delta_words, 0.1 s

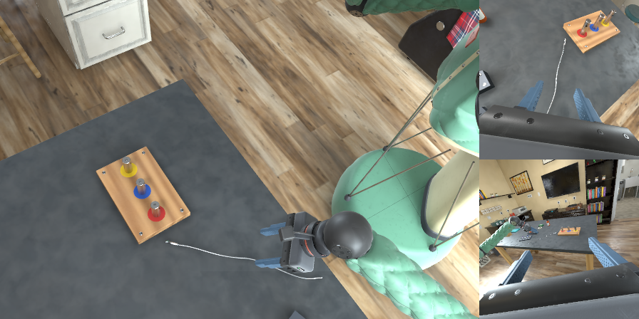R 259 711 1006, -54 17 -83, -84 0 55, 110. L 133 926 328, -63 76 14, 18 -3 98, 60. Camera 1032, 7 86 50, 100 -8 0

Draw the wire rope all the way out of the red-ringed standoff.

R right 0 tipaway 0 L right 5 up 24 tipaway 0
